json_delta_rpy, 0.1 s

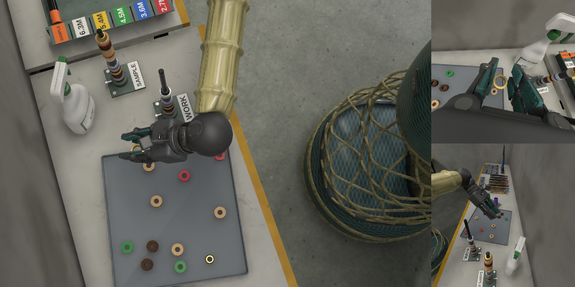R 813 194 233, 71 1 -70, 0 -100 -1, 30. Camera 642 452 1371, -1 -24 -97, -100 -8 2

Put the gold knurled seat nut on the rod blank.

{"arm": {"position": {"x": -4.1, "y": -13.9, "z": 17.9}, "grip": 0.00}}
